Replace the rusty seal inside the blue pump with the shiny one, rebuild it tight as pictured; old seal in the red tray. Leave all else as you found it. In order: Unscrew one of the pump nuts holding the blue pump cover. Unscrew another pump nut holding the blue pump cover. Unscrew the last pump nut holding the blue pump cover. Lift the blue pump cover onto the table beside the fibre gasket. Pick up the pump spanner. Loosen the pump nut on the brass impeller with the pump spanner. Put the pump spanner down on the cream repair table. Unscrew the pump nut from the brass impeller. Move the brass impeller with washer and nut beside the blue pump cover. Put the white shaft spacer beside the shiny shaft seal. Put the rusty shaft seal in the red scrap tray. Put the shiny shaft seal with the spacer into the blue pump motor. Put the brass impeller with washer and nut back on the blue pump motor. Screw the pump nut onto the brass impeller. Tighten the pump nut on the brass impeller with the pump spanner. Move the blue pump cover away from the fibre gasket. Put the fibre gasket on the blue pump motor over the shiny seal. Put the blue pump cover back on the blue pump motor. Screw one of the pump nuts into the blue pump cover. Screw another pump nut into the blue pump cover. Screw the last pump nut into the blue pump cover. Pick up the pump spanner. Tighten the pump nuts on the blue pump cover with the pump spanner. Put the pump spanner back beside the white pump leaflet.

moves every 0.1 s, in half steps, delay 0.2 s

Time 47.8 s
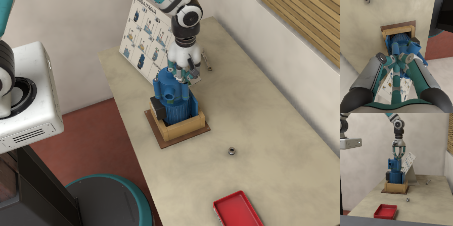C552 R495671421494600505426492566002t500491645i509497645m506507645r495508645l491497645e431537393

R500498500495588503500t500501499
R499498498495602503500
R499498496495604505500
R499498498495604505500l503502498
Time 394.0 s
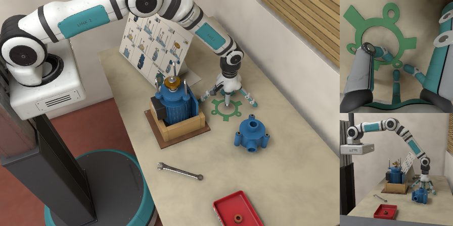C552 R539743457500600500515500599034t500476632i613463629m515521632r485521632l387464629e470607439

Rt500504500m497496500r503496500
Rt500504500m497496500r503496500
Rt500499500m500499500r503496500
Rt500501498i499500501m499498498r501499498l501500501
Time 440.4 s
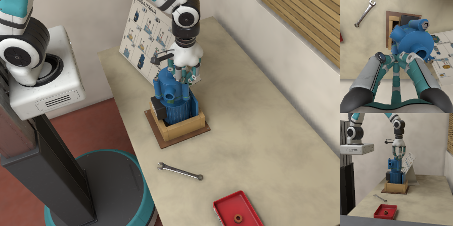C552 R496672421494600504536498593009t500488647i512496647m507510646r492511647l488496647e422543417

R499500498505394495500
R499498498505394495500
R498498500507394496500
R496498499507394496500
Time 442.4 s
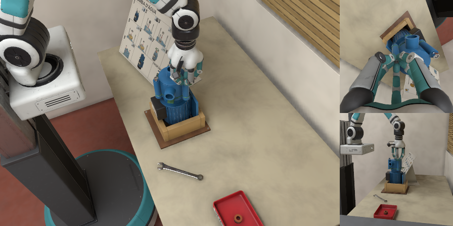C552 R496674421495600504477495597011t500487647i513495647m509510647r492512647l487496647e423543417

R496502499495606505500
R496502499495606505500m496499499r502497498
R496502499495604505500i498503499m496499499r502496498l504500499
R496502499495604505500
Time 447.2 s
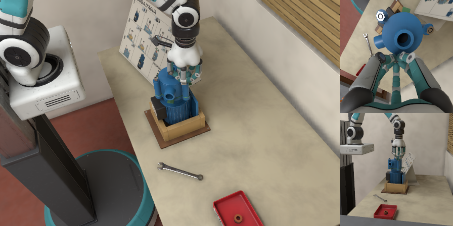C552 R496672421494600504596504528009t500487647i512496647m507511646r492510647l488496647e422543417

R497498497505396495500
R499498498505396495500
R498498500505396495500
R498498500505396495500
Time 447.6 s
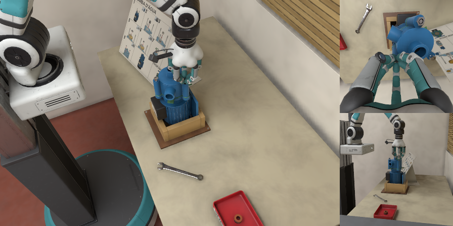C552 R496672421494600504549499587009t500487647i512496647m507511646r492510647l488496647e422543417

R498498500505396495500
R499498498505396495500
R499498498505394495500
R498498500505394495500
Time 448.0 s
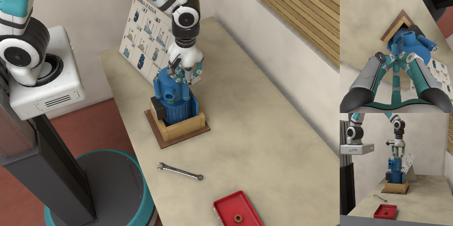C552 R496672422494600504474495596009t500487647i512496647m507511646r492510647l488496647e422543417

R498498500507396496500
R496500499507396496500
R497500497505420495500
R499498498503460497500
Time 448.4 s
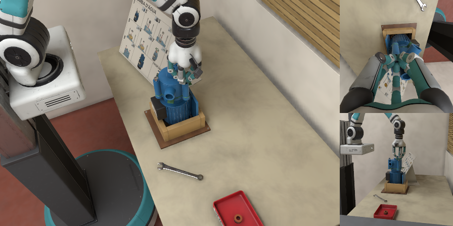C552 R496672422494600504413493549009t500487647i512496647m507511646r492510647l488496647e422543417

hold
hold
hold
R498508500
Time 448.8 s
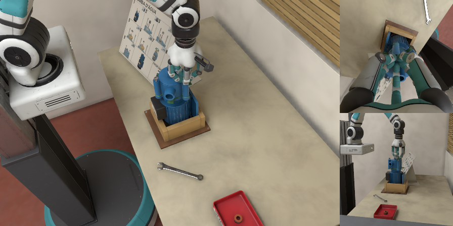C552 R496672421495600505403494524009t500487647i512496647m507511646r492510647l488496647e422543417

R498514500498508501500
R496512499497544503500
R496508499497582503500
R496504499495600505500m500499500
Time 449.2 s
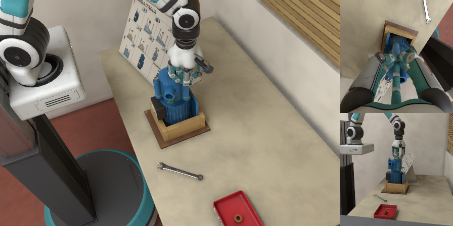C552 R496674421495600504405494530010t500487647i513496647m507511646r492511647l487496647e423543417

R496502499495606505500t500502499i498501499m499499500
R496502499495606505500r500498500l503500499
R497502497495606505500t500503499
R497502497495606505500
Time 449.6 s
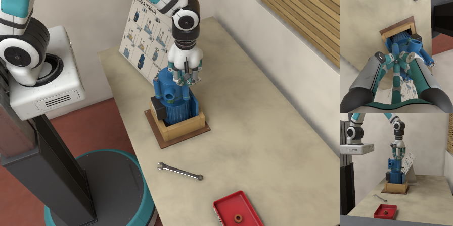C552 R496674422495600505449493586011t500486647i513495647m509510647r493511647l486497647e423544417

R496502499495606505500t500503499i498502499m498500500r500497499l504500499
R498502500492606506500
R496502499494606507500r501496498l505499498
R496502499495606505500t500503498m497500499
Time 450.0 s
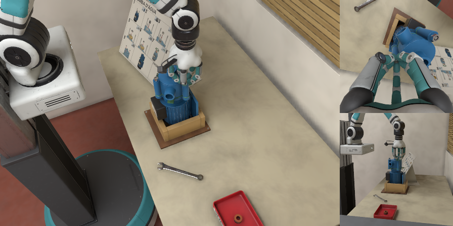C552 R496674421495600505524497597011t500487647i512495647m509510647r492512648l486497648e423543417

R496502499495606505500i498502498
R496502499495606505500m497500499r501495498
R496502499495606505500m497499499l505500497
R496502499495606505500i498502499
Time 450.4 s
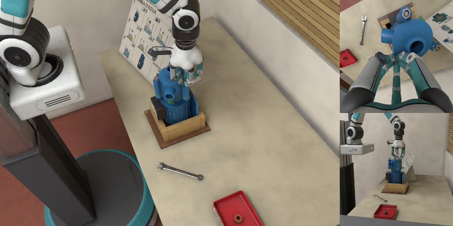C552 R496674421495600504585502552011t500487647i512496646m508511647r492512647l487496647e423544417

R496502499495606505500r500494498l505501497
R496502499495606505500i497502499
R496502499495606505500r501494497
R497502497495606505500m496499499
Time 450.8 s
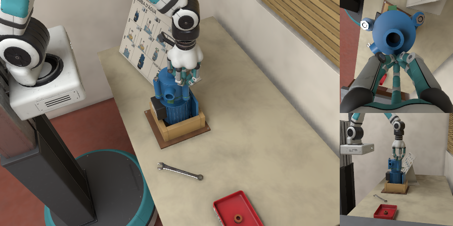C552 R496674422495600504597506476011t500487647i512496647m508511647r492512647l487495647e423544417

R497502497494606507500i497501499r502493497l505502498
R496502499495606505500m496498498
R496502499495606505500l506502497
R496502499495606505500
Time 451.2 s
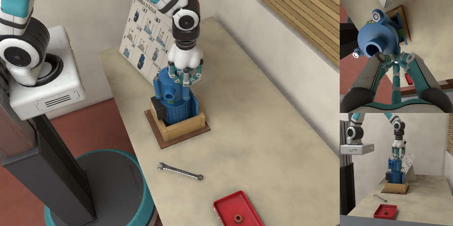C552 R496674421495600504552506415010t500487647i512496647m508510647r492511647l487496647e423544417

R496502499495606505500t500504498i497502498
R496502499495606505500r503493496
R496502499495606505500
R496502499495606505500l506501497
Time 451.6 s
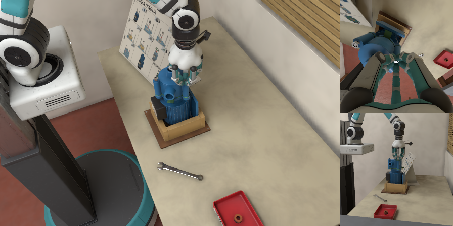C552 R496674421495600504477503403010t500487647i512496647m508511647r492510647l488496647e423544417

R496502499495604505500i496503498m495497497
R496502499495604505500
R498502500495596505500
R498502500497560503500
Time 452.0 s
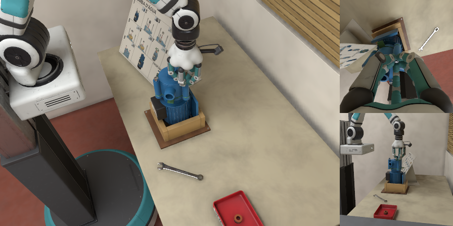C552 R496674421495600504415498447010t500487647i513496647m508511647r492510647l488496647e423544417

hold
Rr503494496
hold
R496500499m495496497
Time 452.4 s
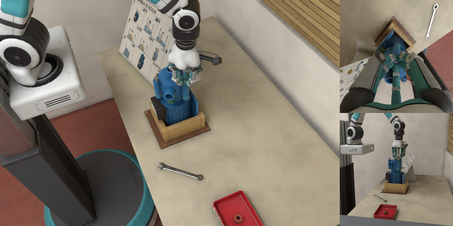C552 R496674421494600504402495480010t500487647i512496647m507511647r492510647l488496647e423544417

R496492499r504494496
R496486499500490500500t500505498
R496488499502454499500i495503497m496496497r504495497l506502497
R498494500505416495500t500501500i497502499m500499500r501500501l501501500
R500498498505398495500t500499500i500499500m501500500r500502501l499500500
R499498498505396495500t500499500m502500500r500502501
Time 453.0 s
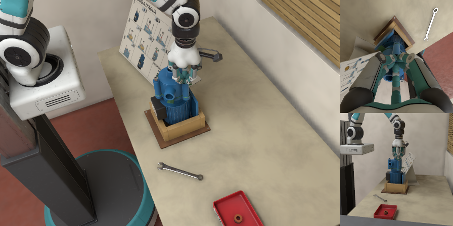C552 R495672421494600504406496466006t500489646i511497646m506510646r493508645l489496646e422543417

R498498500505396495500i500499500m501500500
R498498500505396495500
R499498498507396496500
R499498498507396496500
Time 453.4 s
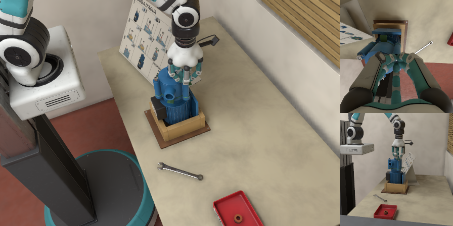C552 R496672422495600504456501410009t500487647i512496647m507511647r493510646l488496646e422543417

R499500498505396495500
R498500500505396495500
R498498500505396495500
R498498500505396495500
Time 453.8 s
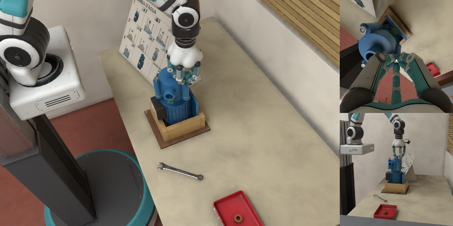C552 R496672421495600504531506405009t500487647i512496647m508511647r493510647l488496646e422543417

R499498498505394495500
R499498498505394495500
R499498498505396497500
R496498499505396497500
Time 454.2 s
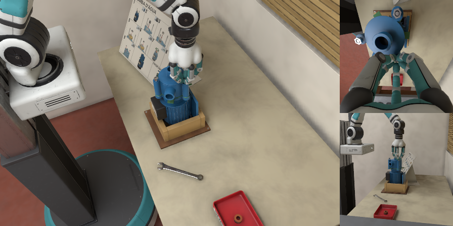C552 R496672422495600504589506455009t500487647i512496647m508511647r493510647l488496646e422543417

R498500500507396496500
R498498500507396496500
R499498498505396495500
R499498498505396495500
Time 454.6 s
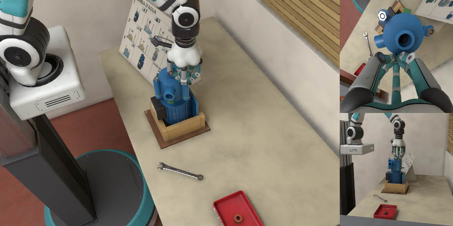C552 R496672422495600504595504531009t500487647i512496647m508511647r493510647l488496646e422543417

R498498500505396495500
R498498500505396495500
R498498500505396495500
R499500498505396495500
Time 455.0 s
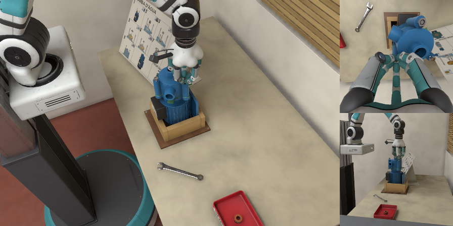C552 R496672421494600504546499589009t500487647i512496647m508511647r493510647l488496646e422543417

R499500498505396495500
R496498499505396495500
R496498499505396495500
R498498500505396495500
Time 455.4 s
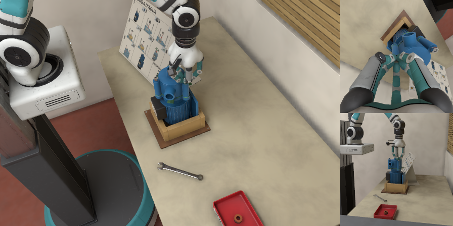C552 R496673421495600504471495595009t500487647i512496647m508511647r493510647l488496646e422543417

R499498498507396496500
R499498498505408497500
R499498498503446497500
hold
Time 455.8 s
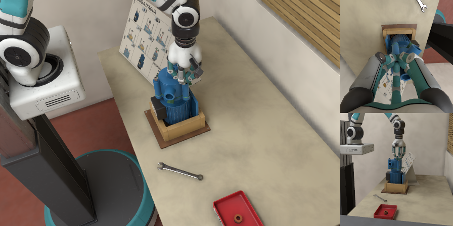C552 R496672422495600504412493547009t500487647i512496647m508511647r493510647l488496646e422543417

hold
R498508500
R498514500500508500500
R498512500497544503500
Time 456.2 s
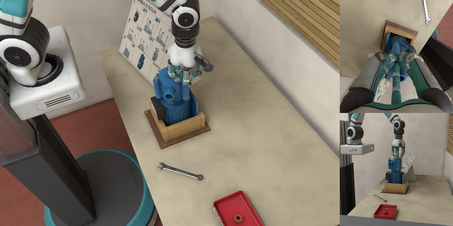C552 R496672421495600504403494525009t500487647i512496647m508511647r493510647l488496646e422543417

R496506499497582505500
R496504499495600505500l501500500
R496504499495606505500t500501500m499499500
R496504499495606505500
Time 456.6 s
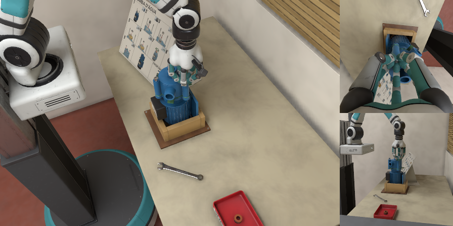C552 R496674421495600504415493553010t500487647i513496647m508511647r493511647l487496647e423544417

R496504499495606505500
R496502499495606505500t500502499
R496502499495608505500r500498499l503500499
R496502499495608505500t500503499i498501498
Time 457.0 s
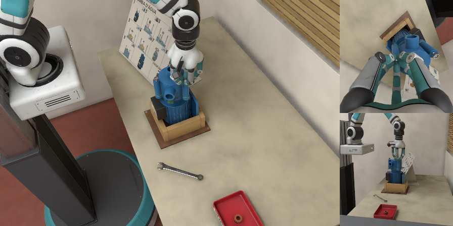C552 R496674421495600504477494597010t500486647i513495647m508510647r493511647l486496647e423544417

R496502499495606505500m498500499r500497499l504500499
R498502500495606505500t500503499i499502499
R499502498494606507500l505500498
R497502497494606507500r500496499
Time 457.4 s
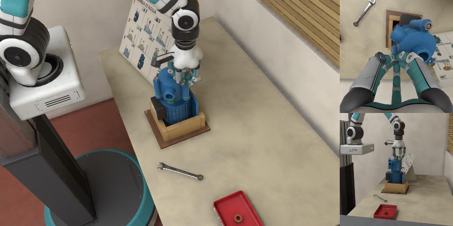C552 R496674422495600505552499585010t500487647i512495646m508510647r493512647l486496648e423543417

R496502499495606505500t500503498l505500498
R496502499495606505500i498501499m497499499
R496502499495606505500r500495499l505501498
R496502499495606505500m497498499r500495498l505501497
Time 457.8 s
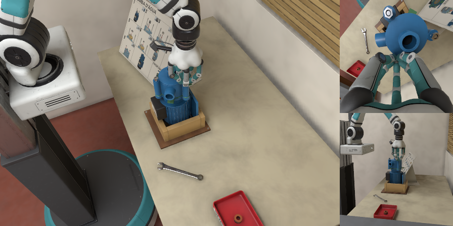C552 R496674421495600504597504524010t500487647i513496647m508511647r493512647l487496647e423544417

R496502499495606505500
R496502499495608505500r500495497
R496502499495608505500m497498498
R496502499495606505500m496498498r501494498l505501497
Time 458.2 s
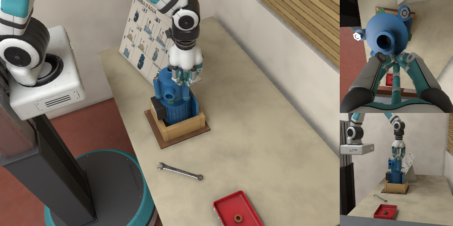C552 R496674421495600504586507449010t500487647i513496647m508511647r492511647l487496647e423544417

R496502499495606505500i497502499r502495498
R497502497495606505500
R496502499495606505500
R496502499495606505500m494498498r503496498
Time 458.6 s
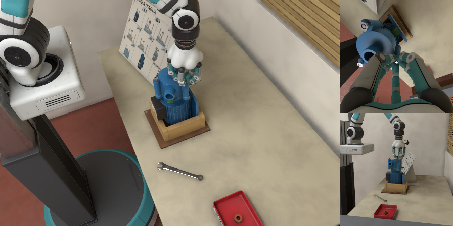C552 R496674422495600504524505403010t500488646i512496647m509510647r491510647l488496646e423544417

R497502497495606505500i497503498
R496502499495606505500
R498504500495608505500
R498504500495608505500i496503498l504500499
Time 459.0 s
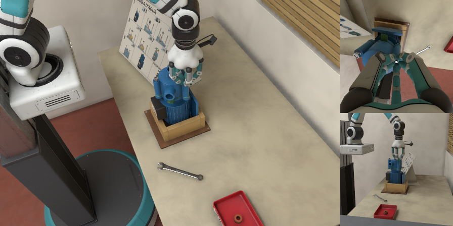C552 R496674421495600504450501414009t500487647i513495647m507511647r493510647l488497646e423543417

R496502499495596505500
R496502499497558503500i496504498m496497497
R496504499500522502500i496505497r501495497
R497504497m496497497
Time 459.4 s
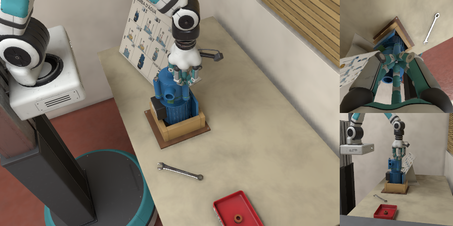C552 R496674422495600504404496472009t500487647i513495647m507511647r493510647l489497646e423544417

Rl503499499
R497502497
R496494499i495503497m496497498
R496488499500490500500r500499499
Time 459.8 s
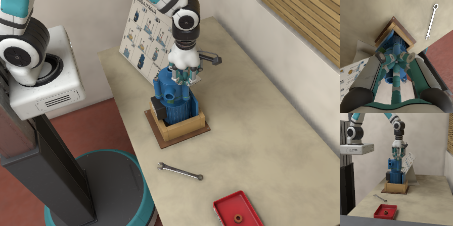C552 R496674422495600505402496481009t500487647i513497647m507511646r493510646l489497646e423544417

R496490499502454499500m499498499r500501500l502500499
R499494498503416497500t500501500i499499500m501500501l500501500
R499496498505398495500t500499500i501498501m502500501r501501501l499500500
R498498500507396496500
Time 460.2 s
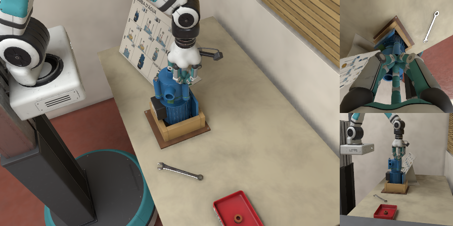C552 R495673422494600504409497459008t500488646i511498646m505510646r492510646l489496647e422543417

R498498500507396496500
R499498498505396495500
R499498498505396495500t500501500
R498500500505396495500
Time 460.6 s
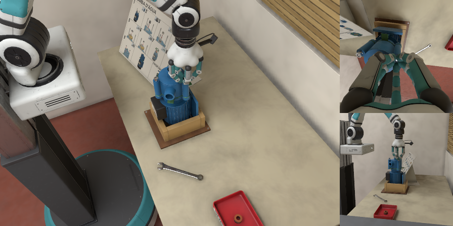C552 R496672422494600504464502407010t500487647i512496647m507510647r492511647l488496647e422543417

R498500500507396496500
R499498498507396496500
R499498498505396495500
R499498498505396495500
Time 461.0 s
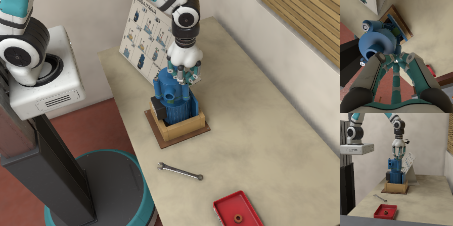C552 R496672422494600504540506408010t500487647i512496647m507510647r492511647l488496647e422543417

R498498500505394495500
R498498500505394495500
R498498500505396495500
R499498498507396496500
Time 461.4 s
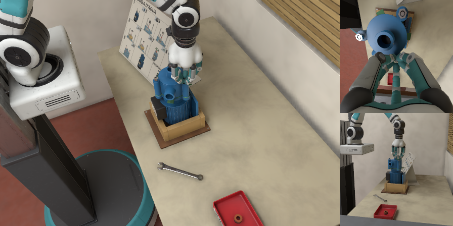C552 R496672422495600504593506464010t500487647i512496647m507510647r492511647l488496647e422543417

R499498498507396496500
R499500498505396495500
R498500500505396495500
R496498499505396495500
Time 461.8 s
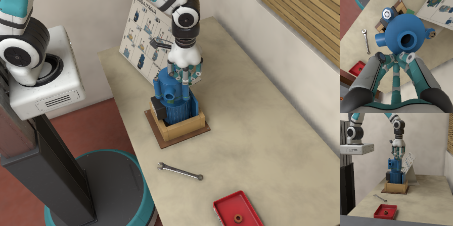C552 R496672421495600505592503539010t500487647i512496647m507510647r492511647l488496647e422543417

R498498500505396495500
R499498498505396495500
R499498498505396495500
R498498500505396495500
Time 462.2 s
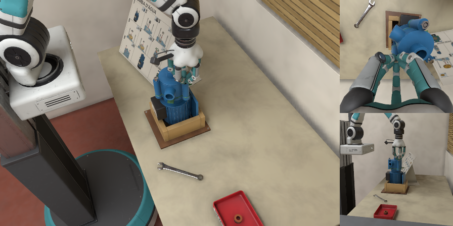C552 R496672422495600505538498593010t500487647i512496647m507510647r492511647l488496647e422543417

R498498500505394495500
R498498500505394495500
R497498497505396495500
R497498497505396495500
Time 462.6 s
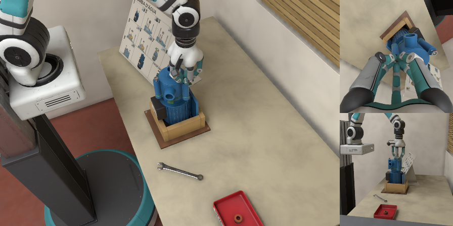C552 R496672422494600504461494592010t500487647i512496647m507510647r492511647l488496647e422543417

R499498498505396495500
R498500500505408495500
R498500500503448497500
R498498500502484499500
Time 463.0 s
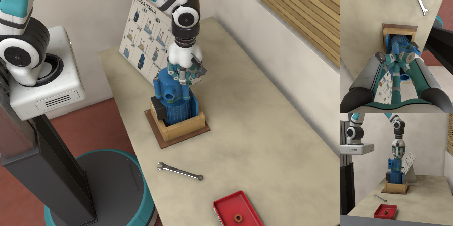C552 R496672421495600504408493539010t500487647i512496647m507510647r492511647l488496647e422543417

R498498500500498500500
R499498498
hold
R499500498
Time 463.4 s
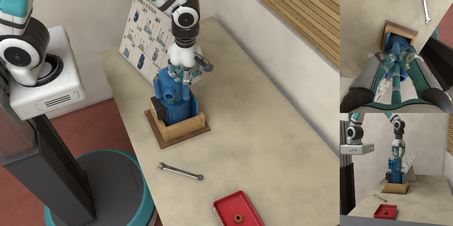C552 R496672422495600504403494525010t500487647i512496647m507510647r492511647l488496647e422543417

R498508500
R498514500t500503500i498501500m498497500r502497500l503501500
R496510499t500506500i495502500m497495500r504495500l505502500
Rt500502499i498501499m498497498r502497498l502501499
R496506499t500506495i491503494m494491493r506492493l509503494
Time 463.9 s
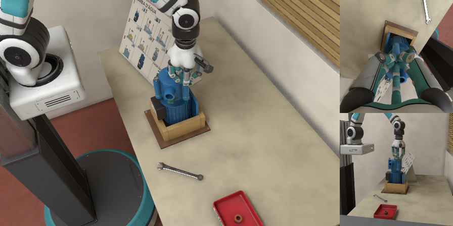C552 R496674422495600504403494525010t500487647i512496647m507511647r492511647l488496647e423543417

R496508499500512502500
R498506500499552504500i492503495m495493495r505493495l508503495
R496506499497588503500t500506497i493502496m497494497r503496498l507502496
R496508499495604505500m496495497r504495497
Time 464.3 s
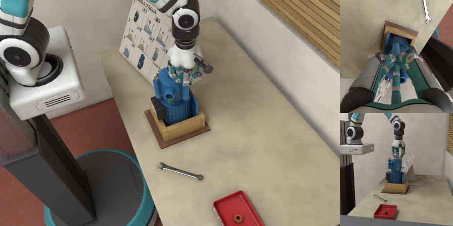C552 R496674421495600504404494528005t500488646i511496646m506509646r494508646l489496646e423543417

R496508499495606505500t500504498i494503496m495494496r504494496l506501496
R496508499495606505500t500505498i492504496m494494495r504493496l507502496
R496508499494606507500t500506497i491504495m493493494r505492495l508502495
R496508499494606507500t500505497i490504494m492493493r505491494l510502494
